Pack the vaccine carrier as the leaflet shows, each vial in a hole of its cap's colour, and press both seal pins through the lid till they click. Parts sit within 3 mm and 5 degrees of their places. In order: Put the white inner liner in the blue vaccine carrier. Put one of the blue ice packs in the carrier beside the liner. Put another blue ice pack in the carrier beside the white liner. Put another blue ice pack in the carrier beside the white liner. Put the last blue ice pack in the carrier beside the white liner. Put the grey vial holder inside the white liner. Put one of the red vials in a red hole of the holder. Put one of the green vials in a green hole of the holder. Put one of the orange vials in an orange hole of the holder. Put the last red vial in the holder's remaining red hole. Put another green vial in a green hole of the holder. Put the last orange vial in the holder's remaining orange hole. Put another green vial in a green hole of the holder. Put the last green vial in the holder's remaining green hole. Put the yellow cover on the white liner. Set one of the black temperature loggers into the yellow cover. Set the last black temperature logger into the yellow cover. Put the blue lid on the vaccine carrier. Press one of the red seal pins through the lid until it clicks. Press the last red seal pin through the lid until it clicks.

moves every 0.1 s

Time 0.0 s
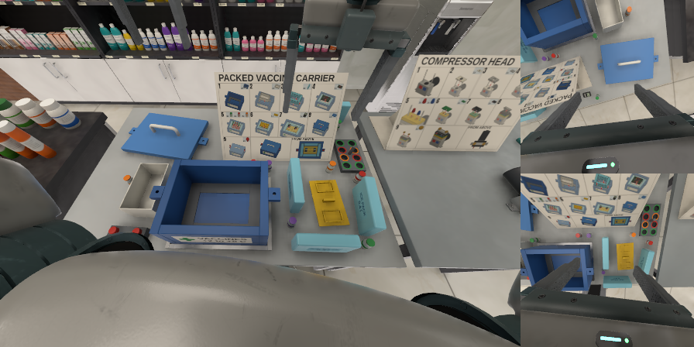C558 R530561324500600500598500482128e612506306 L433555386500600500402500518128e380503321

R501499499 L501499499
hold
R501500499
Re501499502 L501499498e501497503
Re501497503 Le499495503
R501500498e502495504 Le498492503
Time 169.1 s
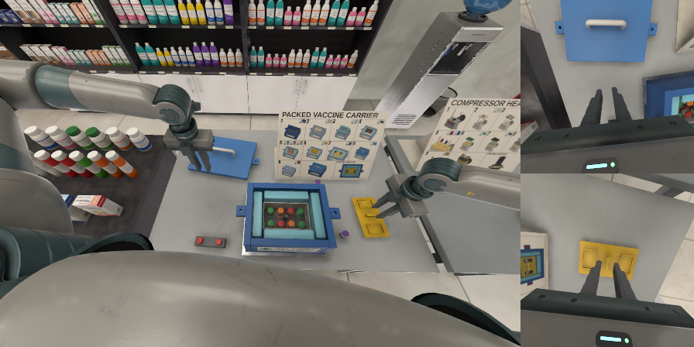C558 R610662306499600500504500400029e662556249 L448633337500600500600500496023e366545325

hold
hold
R498503499
R497509498500500499500
R497516498
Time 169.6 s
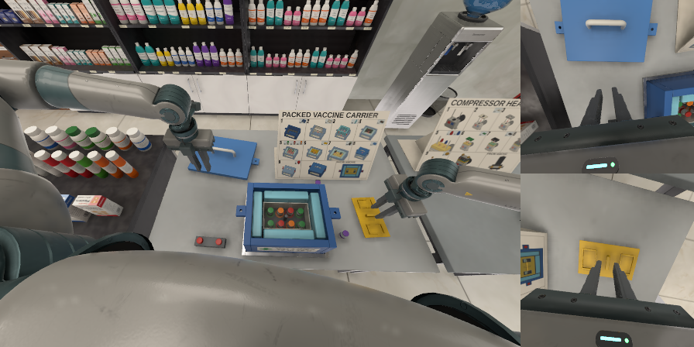C558 R610663306500600500504500400029e662557250 L448633337500600500600500496023e366545325

R497521498
R499523499
R499522499
R500516499
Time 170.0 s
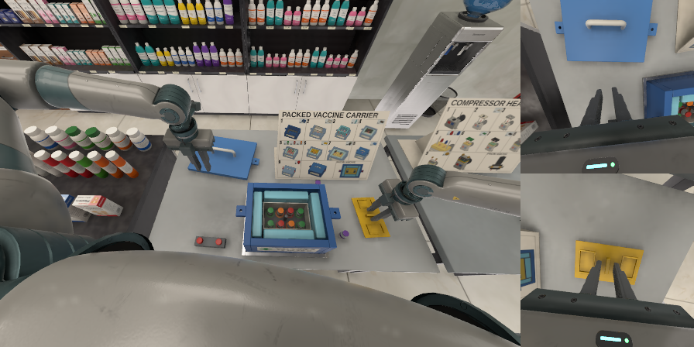C558 R609670306500600500504500400029e661560253 L448633337500600500600500496023e366545325

hold
hold
R499500499500500500472
hold
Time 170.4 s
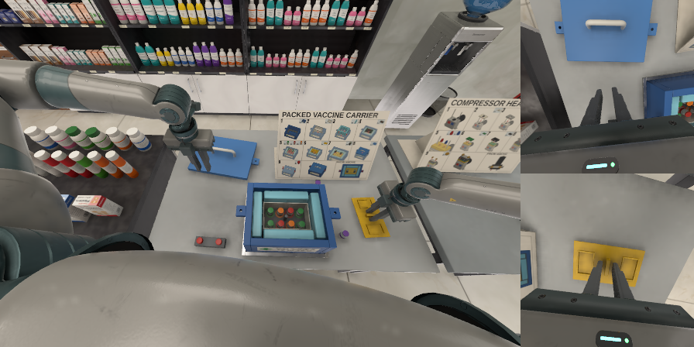C558 R609672305500600500504500400010e661561253 L448633337500600500600500496023e366545325

hold
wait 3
R500488499
R499474500500499500500e502489496
R494454502501496500500e503480494 Le501497501
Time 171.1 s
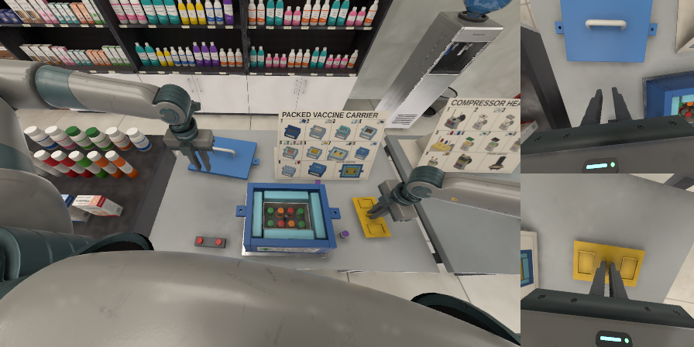C558 R609669305500600500504500400009e661560252 L448633337500600500600500496023e366545324

R486439504500492500500e502474499
R471432508500482500500
R457432511500473500500
R444438512500465500500
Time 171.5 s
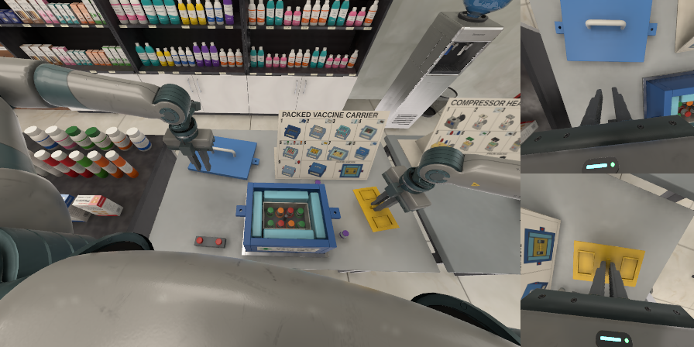C558 R602650308500600501519501402009e661552254 L448633337500600500600500496023e366544325

R434444510500461499500e478475558
R427454505499459500500e472474566
R422462499499459500500e464476572
R418473492500459500500e456479576
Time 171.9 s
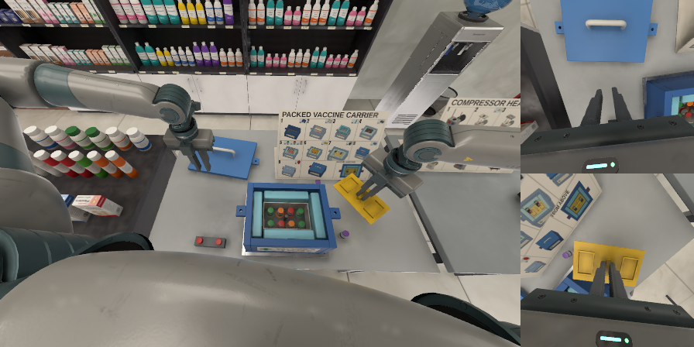C558 R584636311500600501553500415009e654544273 L448633337500600500600500496023e367544325

R416482487500460500500
R414489483500461500500
R414495480499462501500e430496578
R414498479499462501500e421499575
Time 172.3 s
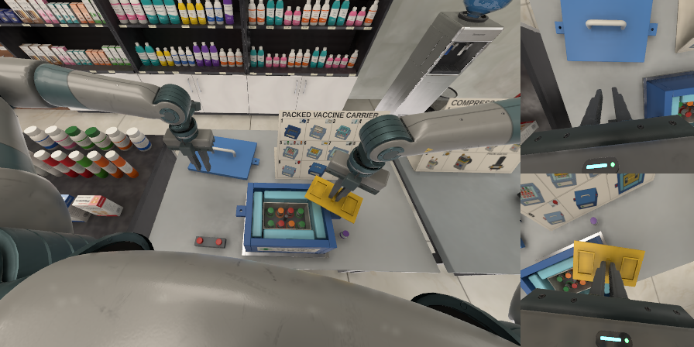C558 R555630307501600501586499450009e636540298 L448633337500600500600500496023e367544325

R415500478500462501500e415502569
R421508479500465501500e414510560
R430517481500469501500e421516549
R450525486500478501500
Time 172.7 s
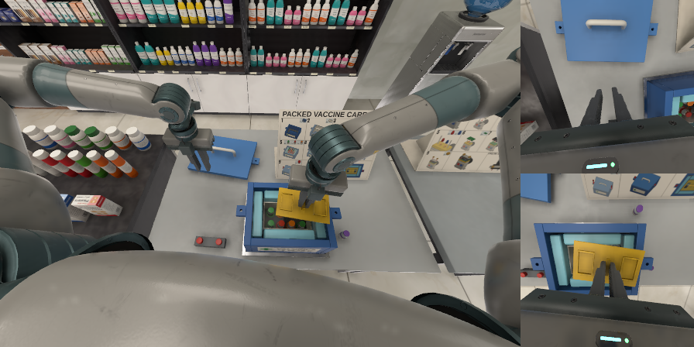C558 R530632301501600500599499486009e609541318 L448633337500600500600500496023e367544324

R470528491
R487522495
hold
hold
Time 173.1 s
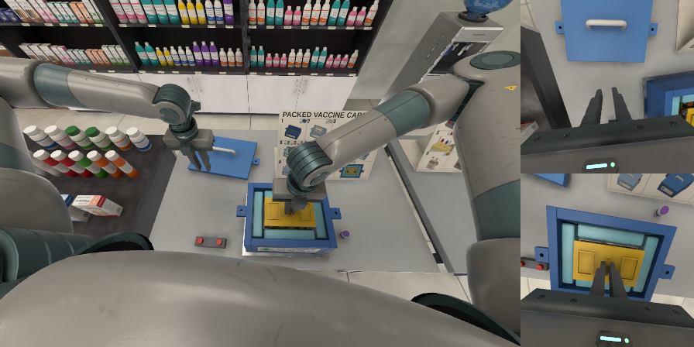C558 R523639299500600500600500497009e600548323 L448633337500600500600500496023e367544324

hold
hold
hold
hold
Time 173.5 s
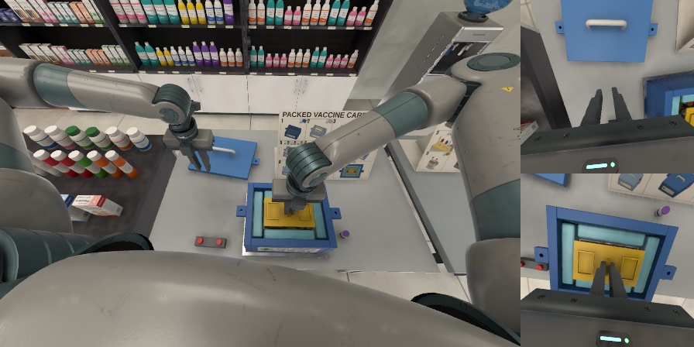C558 R522640299500600501600500497009e600549323 L448633337500600500600500496023e367544324

hold
R502499498
R503499498
hold
hold
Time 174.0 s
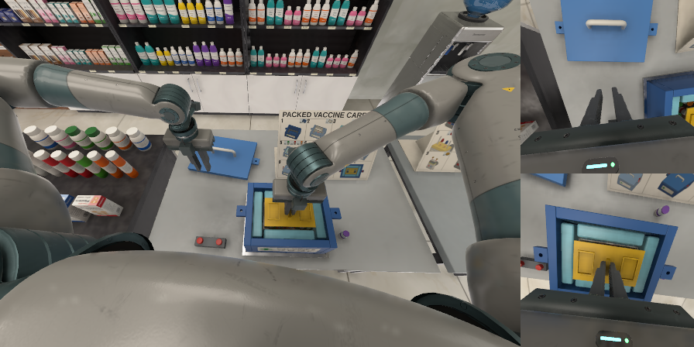C558 R523640299500600501600500497009e600549323 L448633337500600500600500496023e367544324

hold
hold
R499504500
R498509501499500500500
R498517500
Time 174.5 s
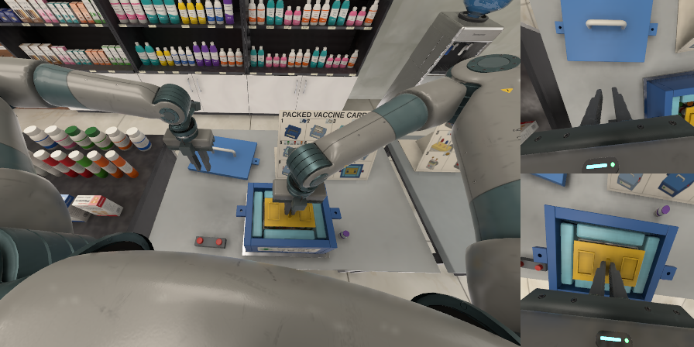C558 R523641299500600500600500497009e600550323 L448633337500600500600500496023e367544324

R499522500
R500522499
R500519499
R500512499
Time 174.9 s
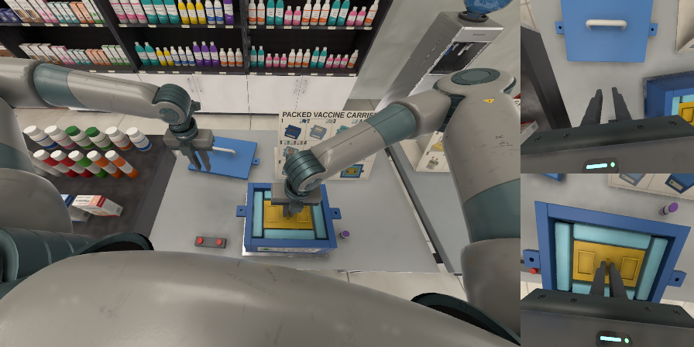C558 R522648299500600499600500497009e600556323 L448633337500600500600500496023e367544324

hold
hold
hold
R501500498
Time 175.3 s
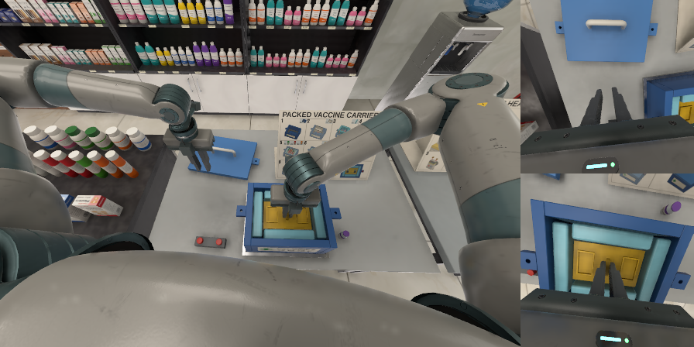C558 R522649299500600500600500497009e599557323 L448633337500600500600500496023e367544324

hold
R501500498500500500510
R501500498500500500509
hold
hold
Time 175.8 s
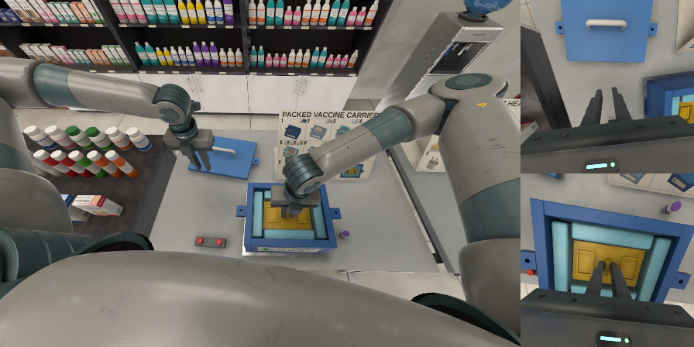C558 R522650299500600500600500497018e599557323 L448633337500600500600500496023e367544324

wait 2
R501489500
R504479501
R517468507
R533465513e540461481
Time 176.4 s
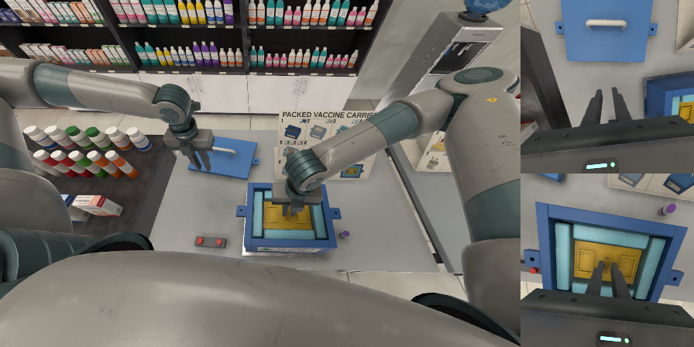C558 R523646299500600500600500497018e601553323 L448633337500600500600500496023e367544324

R551469521
R563476526
R571483529
R574486531
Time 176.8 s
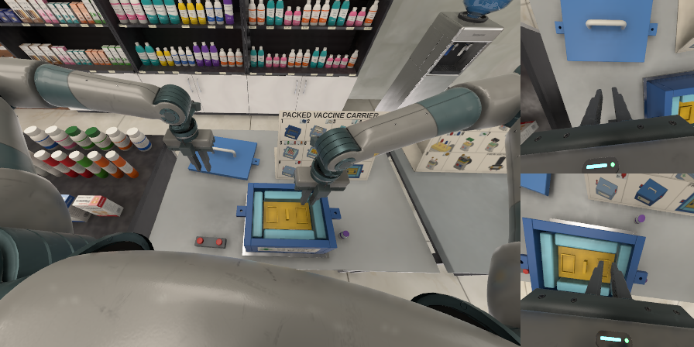C558 R541637307500600500600500497018e621543311 L448634337500600500600500496023e367545325

R574487531
R574486531e557486441
R575486531e550488442
R575487531e543490445
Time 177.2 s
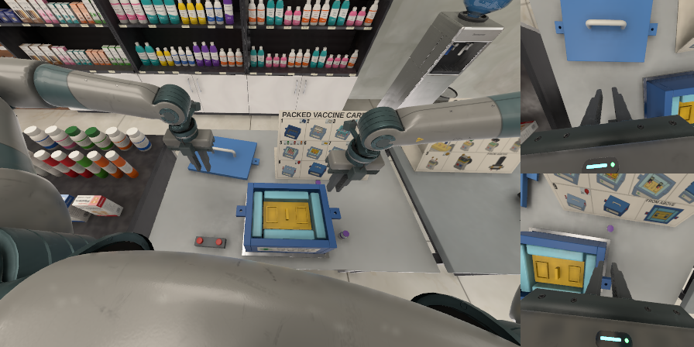C558 R563633317500600500600500497018e640538292 L448633337500600500600500496023e367544324

R573488531e535495451
R567492528e526498460
R551501521e519504472
R534510513e510506485
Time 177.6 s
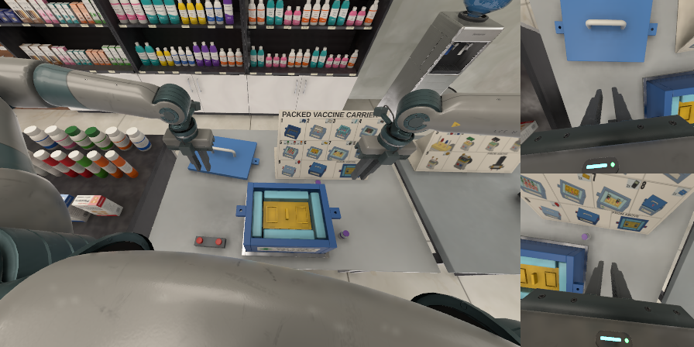C558 R584630327499600500600501497018e650537278 L448633337500600500600500496023e367544325

R518511507
R508508503
hold
R500501499501500500500
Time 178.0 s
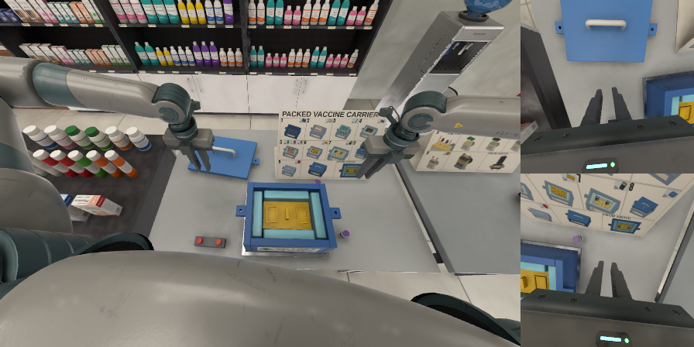C558 R589632328500600500600500497018e651538277 L448633337500600500600500496023e367544324

R500500499
hold
B501500499
B508497489
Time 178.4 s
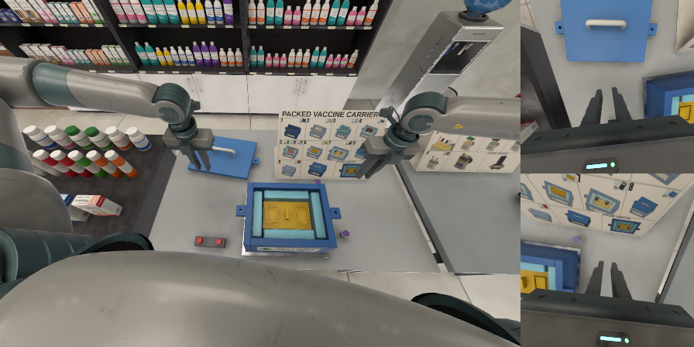C558 R589633329500600500600500497018e651538276 L448633337500600500600500496023e367544325

B519491472
B530485456
B536483449
B534484452
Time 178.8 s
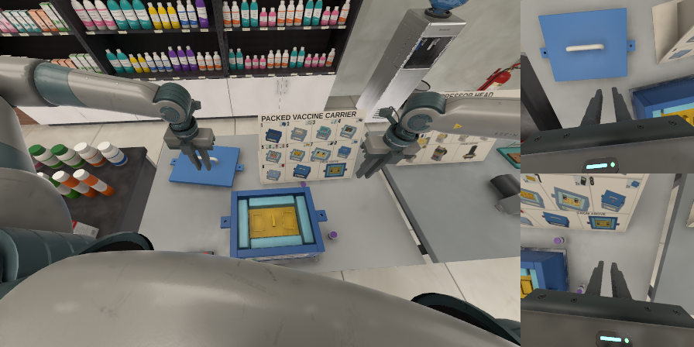C558 R590633329500600500600500497018e652539277 L448633338500600500600500496023e368544325

L500499497500500500500 B525489464
B511495483
hold
hold
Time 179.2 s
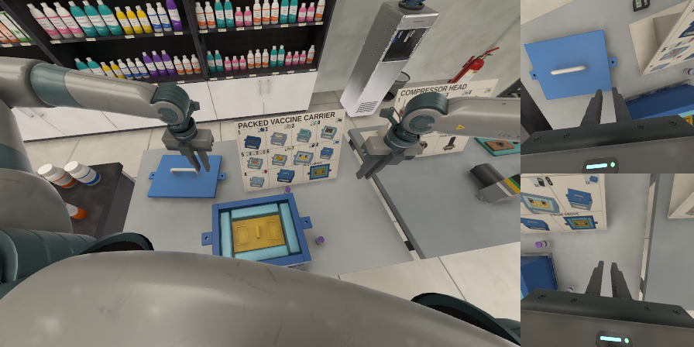C558 R588633327499600500600501497018e650538275 L447633336499600500600501496023e365544323

hold
hold
hold
hold
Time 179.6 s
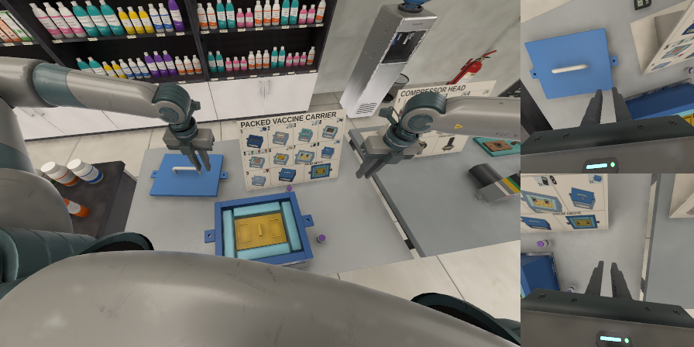C558 R589633329500600500600500497018e651538277 L448633337500600500600500496023e367544325

hold
hold
hold
hold
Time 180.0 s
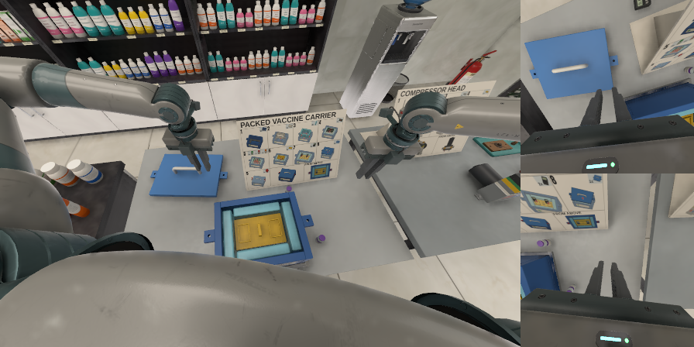C558 R589633328500600500600500497018e651538276 L448633337500600500600500496023e367544324

hold
hold
L500499499
L500499500500500500540
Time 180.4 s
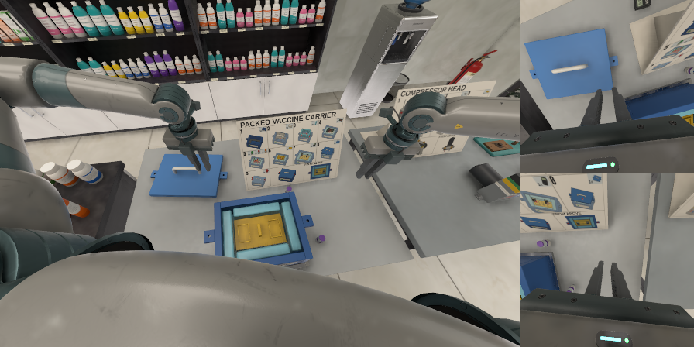C558 R589633328500600500600500497018e651538276 L448633337500600500600500496023e366544324

L501499510500499500540
L503499523500497500528
L506499543500495500500
L509499560500493500500
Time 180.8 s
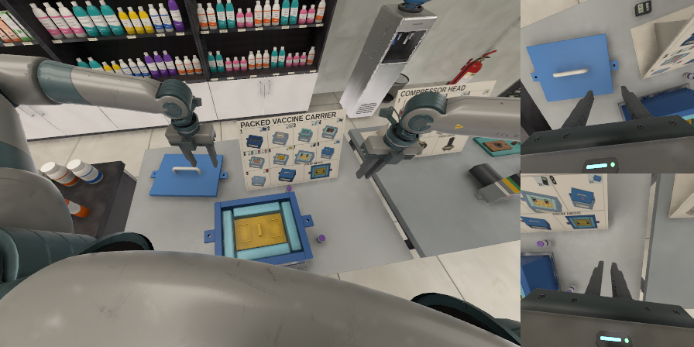C558 R589633329500600500600500497018e651538276 L448633341500600500600500498066e368544326

L512500574500492500500e529497524
L516500580501491500500
L522502581501490500500
L529504579501489500500
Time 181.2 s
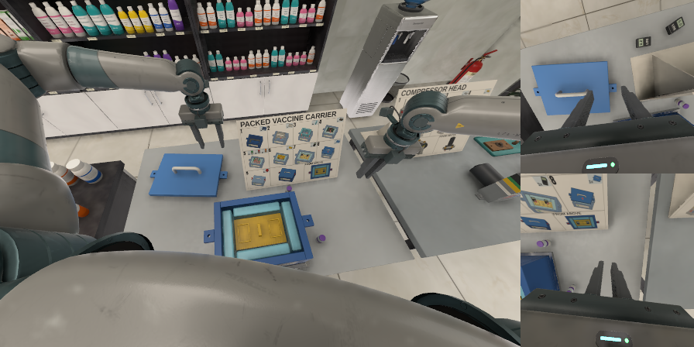C558 R589632328500600500600500497018e651538276 L452633363500600499600500507066e378543334

L539508574501489500500e559508536
L549512568501488499500e568511537
L559516559502488500500e575512535
L567519549502488500500
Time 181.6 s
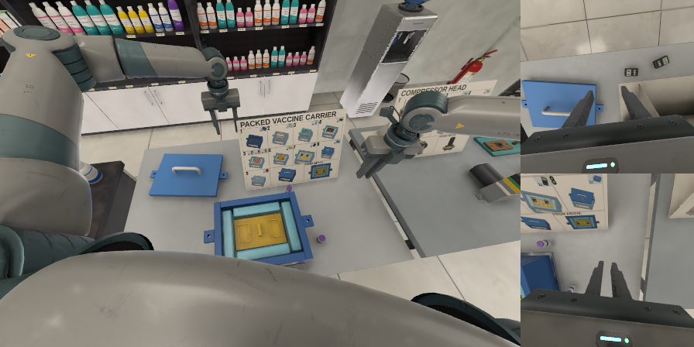C558 R589632328500600500600500497018e651538276 L467636389500600499598500520066e397546345

L573522538502489500500
L578524528502489500500
L580525520502490500500e586525516
L581527515502490499500e586525510
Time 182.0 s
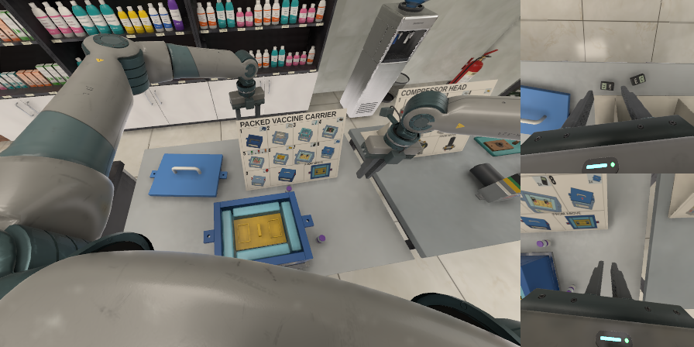C558 R589632328500600500600500497018e651538276 L489643399500600499595501532066e423552352

L575534511501491499500
L565540509501492499500
L546542505
L527538502
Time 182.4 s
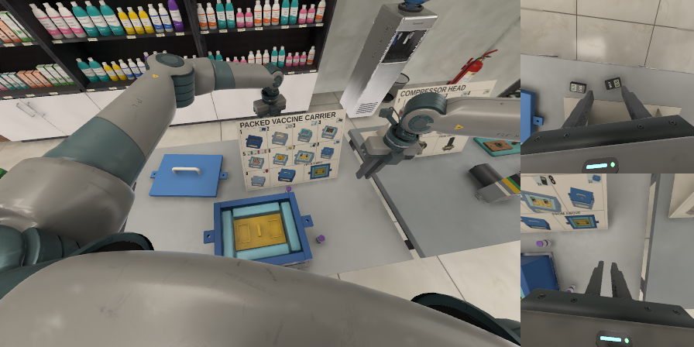C558 R589633328500600500600500497018e651538276 L510655403500600499592500540066e446563353

L512526500
hold
L501505499
L500501499501500500500
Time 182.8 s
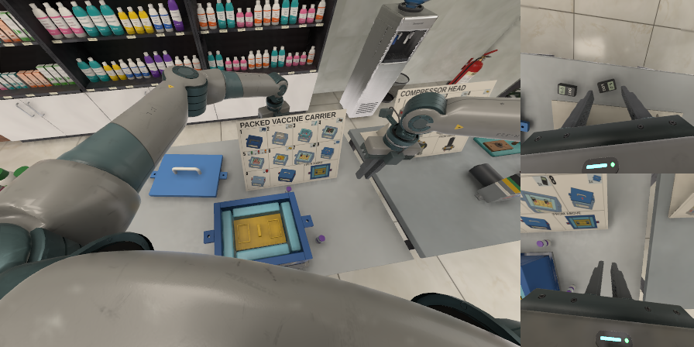C558 R589633328500600500600500497018e651538276 L514662403500600500591500541066e451567351

hold
hold
L498503500500496500500
L497507501500493500500
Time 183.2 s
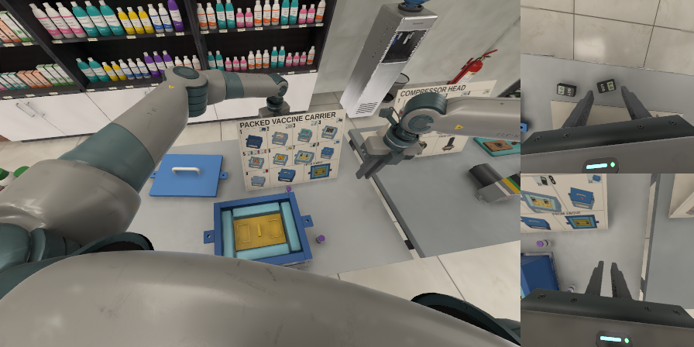C558 R589633328499600500600501497018e651538276 L514662403500600500591500541066e451568351

L496514502500491500500
L497520502500492500500
L497523501
L498522500501497500500
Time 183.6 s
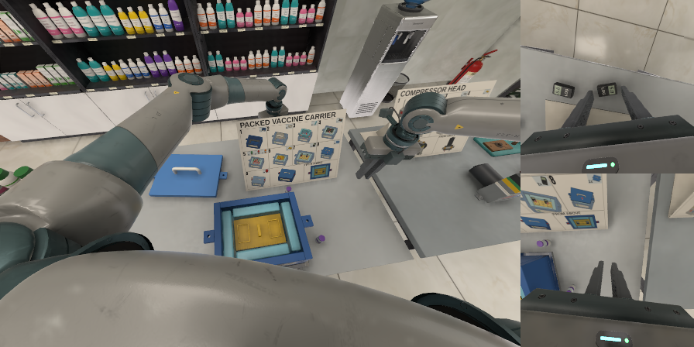C558 R589633328500600500600500497018e651538276 L513668404500600500587500549066e453572350

L499515499
hold
hold
L499500498500500500478
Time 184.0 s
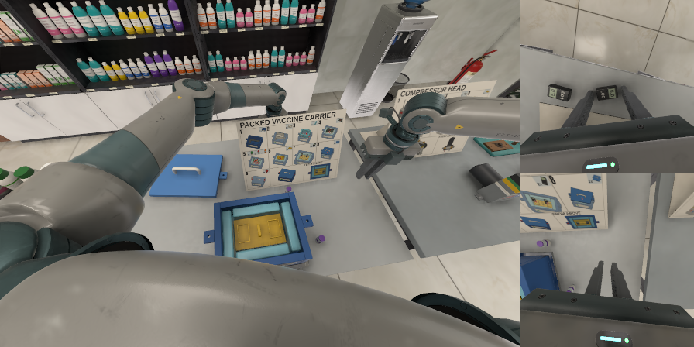C558 R589633328500600500600500497018e651538276 L513672404500600500587500550066e454574350

hold
hold
hold
L498499499500500500493
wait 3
L499487499500500500504e501491501
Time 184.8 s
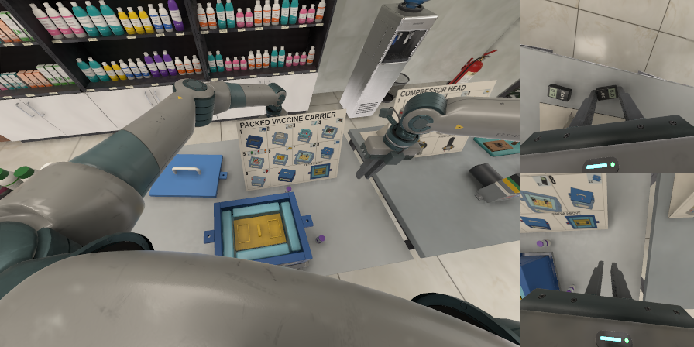C558 R589633328500600500600500497018e651538276 L513672404500600500587500550049e454574350

L499473499e497481504
L499450499e490467507
L499432498e488459508
L499418498e487451507
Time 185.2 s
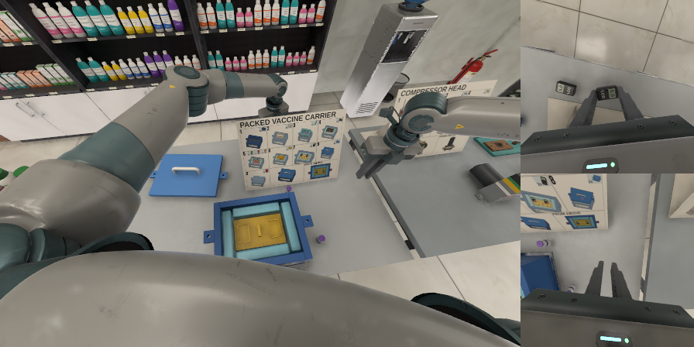C558 R589633328500600500600501497018e651538276 L513660404500600501587500550049e450565352

L499411498
L499408498
L498408498
L499407498e497449498
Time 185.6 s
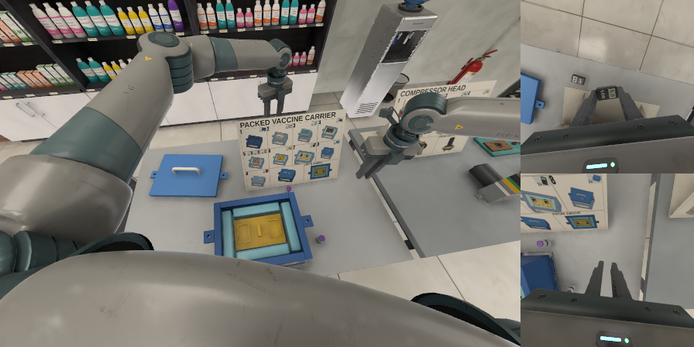C558 R589633328500600500600501497018e651538276 L513636404500600501587500550049e446549353

L498407498e500449496
L498407497e503449494
L498410491500499500500e500453493
L498424472500493500500e490457493
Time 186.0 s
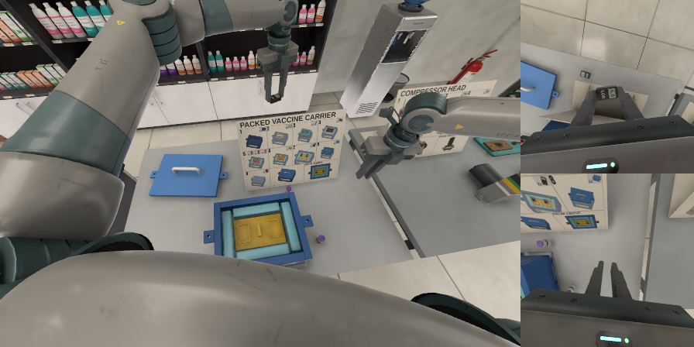C558 R589633328500600500600500497018e651538276 L513608404500600501587500550049e444533352

L498443450500487500500e477462492
L497468430499481500500e469471493
L497489418499478500500e467479493
L497507412498476500500e471488495
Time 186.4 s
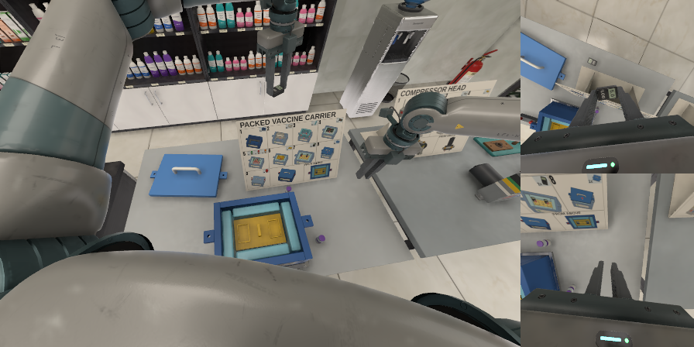C558 R589633328499600500600501497018e651538276 L513590386500600502577499564049e435521350

L497519411498475500500e477493496
L497529412498475500500e483498498
L496536413499475500500e490502500
L497540414499475499500e498505501
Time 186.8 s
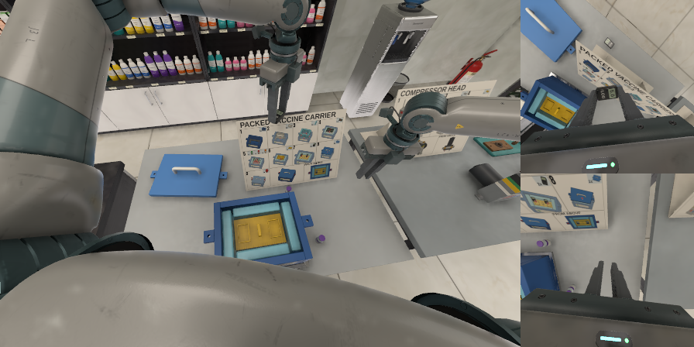C558 R589633328499600500600501497018e651538276 L513596363500600502560499580049e429519348

L497542415499475499500e504508503
L497543416498475499500e512510504
L497544416498475499500e521511505
L497544416498476500500
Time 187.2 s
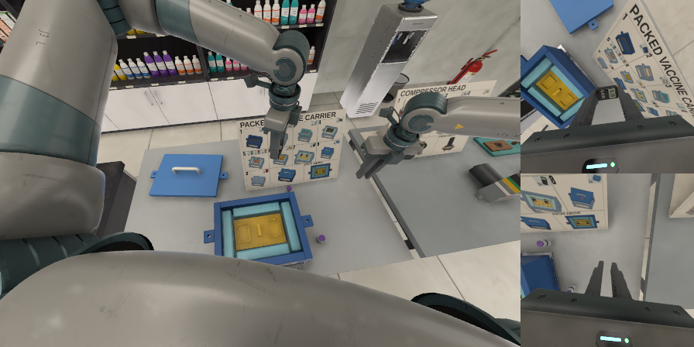C558 R589633328500600500600501497018e651538276 L512611335500600502534498594049e432520349

L497543416499476500500
L497542416499476500500
L497542417499475499500
L497542419499475499500
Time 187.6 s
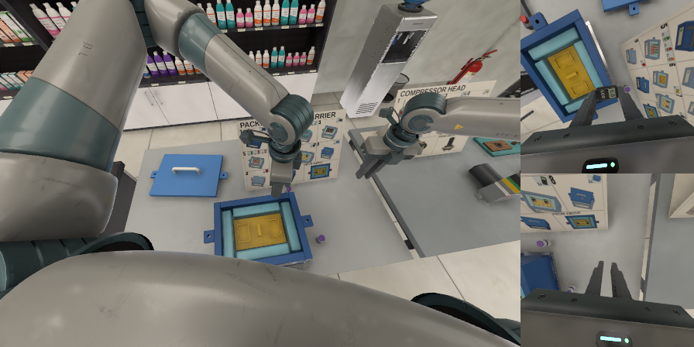C558 R589633328500600500600500497018e651538276 L511623312499600502511498599049e445526351

L497541424499477499500
L498539442499483499500
L498535461499489499500
L499524479
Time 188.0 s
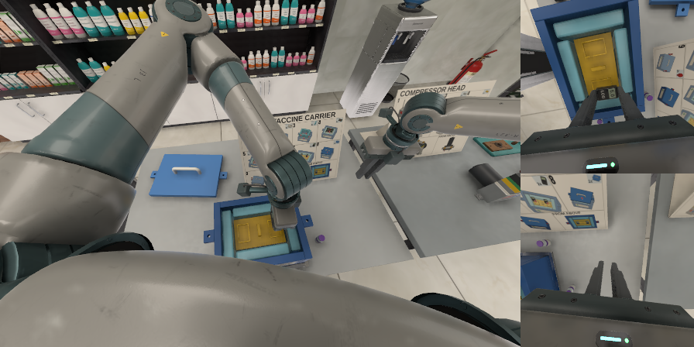C558 R589633329499600500600501497018e650538277 L511637290500600501488499599049e462540351

hold
hold
hold
L499500499
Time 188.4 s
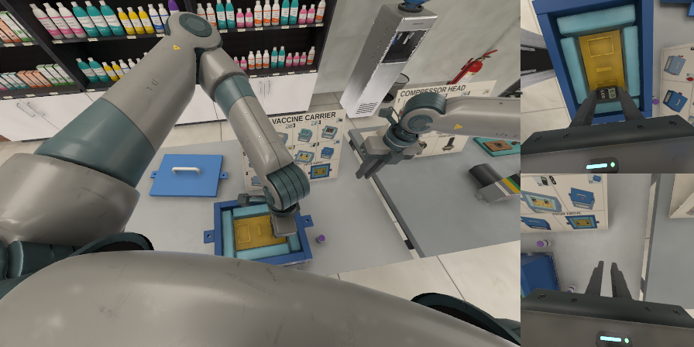C558 R589633328500600500600500497018e651538276 L511641287500600500486500599049e464544351

hold
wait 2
L498500500
hold
hold
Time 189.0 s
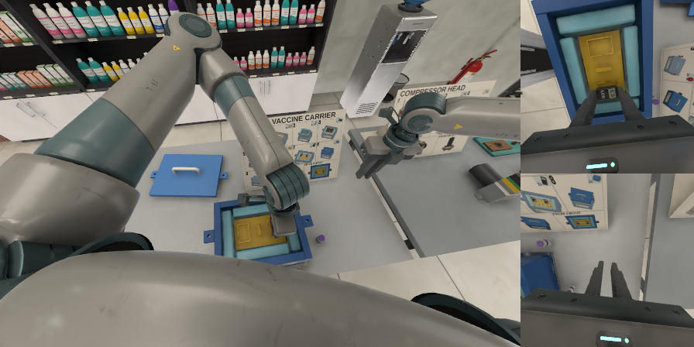C558 R589633328500600500600500497018e651538276 L510641288500600501486500599049e464544351

hold
L498503499499499500500
L498507499499498500500e498505500
L498511499
L498513499
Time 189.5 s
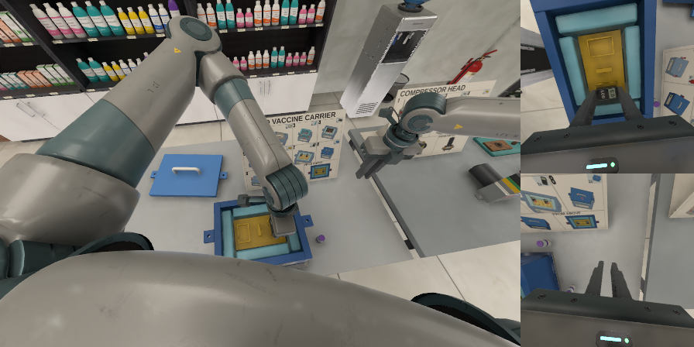C558 R589633328500600500600500497018e651538276 L510643288500600500484500599049e463545351

L499514499
L499513499
L499509499
L499505499
